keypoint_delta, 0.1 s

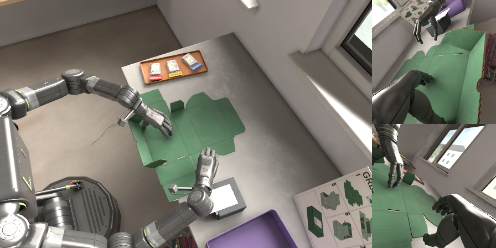R 83 1003 402, 10 85 52, 17 -53 83, 60, tips 15 9 124, 21 84 125, 4 84 125, -12 85 122, -27 87 110. L -117 1042 556, 3 100 0, -94 3 35, 96, tips 15 13 122, 21 -106 124, 4 -108 125, -13 -107 122, -28 -104 102. Base. Camera 1817, 1 87 50, 100 -1 0

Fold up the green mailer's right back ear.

R508516505501500496503502496t500500500i500500500m500500500r500500500l500500500 L502518500497497499487504503t501494501i500500500m499505502r500500500l500500501 B500500500
